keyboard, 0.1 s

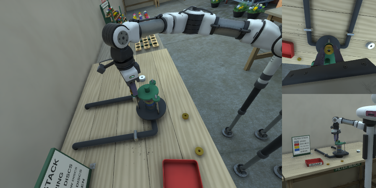R -100 352 383, 0 100 0, -40 0 92, 28. Base. Camera 534, -13 70 70, 98 19 0

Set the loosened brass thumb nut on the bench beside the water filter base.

> q12 x28
